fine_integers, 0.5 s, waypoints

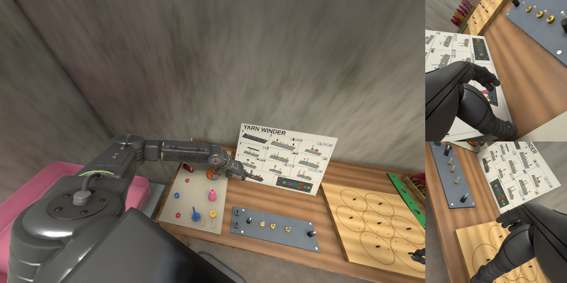R 399 -462 209, 0 0 -100, 58 82 0, 81, tips 13 -10 103, 18 89 104, 3 90 105, -11 90 102, -24 88 86. L 480 117 97, 14 5 -99, -38 92 -1, 61, tips 13 -2 105, 20 -76 105, 5 -76 105, -9 -34 55, -19 -34 49. Base. Camera 123 38 701, 61 34 -72, 49 -87 0
39944,-46222,20877,-9510,-29908,-21,8060,1263,-1045,10326,1773,8906,10425,333,8966,10526,-1053,9000,10215,-2367,8791,8572,47983,11654,9742,-5860,29375,342,6117,1263,-208,10451,2043,-7552,10529,512,-7618,10510,-861,-3398,5534,-1874,-3389,4886,0,0,0

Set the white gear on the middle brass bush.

39967,-46182,20893,-9511,-29911,0,8060,1252,-1034,10329,1776,8898,10428,329,8961,10528,-1056,8989,10218,-2367,8783,8577,57221,31485,5502,-11092,29395,58,6097,1269,-214,10453,2040,-7571,10528,511,-7568,10503,-862,-3401,5548,-1854,-3406,4822,6,2,1
